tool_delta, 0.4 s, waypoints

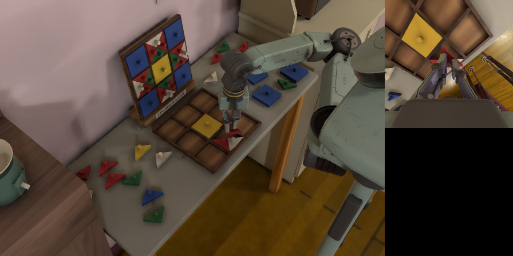R 107 1052 877, -1 100 0, 100 1 5, 10. Base. Camera 1133, -1 77 63, 100 1 0

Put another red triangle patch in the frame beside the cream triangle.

R505508520499500499490 B500500500
